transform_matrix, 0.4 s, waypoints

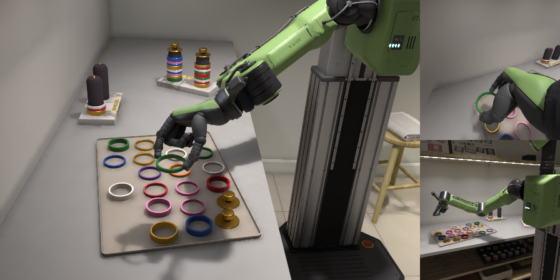R 476 -627 994, 48 -41 -78, -65 -76 0, 36, tips 15 11 124, 15 81 125, 6 44 71, -10 40 63. Base. Camera 1254 -670 1450, -87 13 -47, 12 99 5
matrix: 0.592 -0.647 0.481 0.476 -0.501 -0.763 -0.409 -0.627 0.631 0.002 -0.776 0.994; gripper: 0.036; thumb: 0.015 0.011 0.124; index: 0.015 0.081 0.125; middle: 0.006 0.044 0.071; ring: -0.010 0.040 0.063
base: 0.000 0.000 0.000

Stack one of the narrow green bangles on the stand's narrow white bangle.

matrix: 0.593 -0.645 0.482 0.476 -0.500 -0.764 -0.407 -0.627 0.631 0.000 -0.776 0.994; gripper: 0.033; thumb: 0.015 0.014 0.124; index: 0.015 0.079 0.125
base: -0.006 0.001 -0.208
